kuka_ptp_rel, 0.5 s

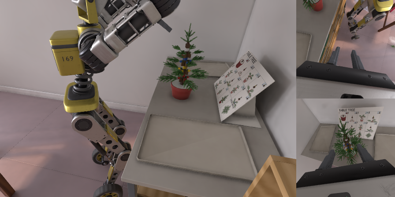R joints 129 18 -88 119 79 -98 -77, 405 -25 1197, 78 -7 -62, -9 -100 0, 70. L joints 126 8 116 67 -134 -111 5, 396 431 1109, -20 -46 -87, -92 40 1, 36. Torso joints 403. Base. Camera 58 -858 1376, 24 79 -56, 96 -29 1

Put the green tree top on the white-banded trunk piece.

END
